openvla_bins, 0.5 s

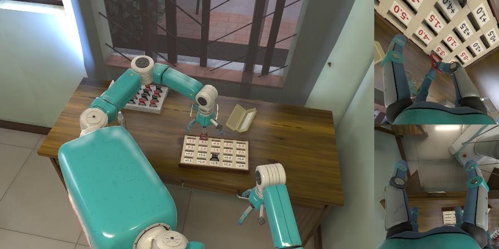R 236 290 1104, 0 67 75, -53 -63 56, 126, tips 0 -73 123, 72 0 123, 0 72 123, -72 0 123. L 76 30 1464, -1 66 75, -12 74 -66, 0, tips 0 7 123, 75 0 121, 0 -6 123, -75 0 122. Base. Camera 1197, 0 -67 -75

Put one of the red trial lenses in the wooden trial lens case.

128 128 128 128 128 128 255 128 128 128 128 128 128 128 128 128 128 128 128 127 134 135 128 128 128 0 128 128 128 128 128 128 128 128 128 128 128 128 128 128 128
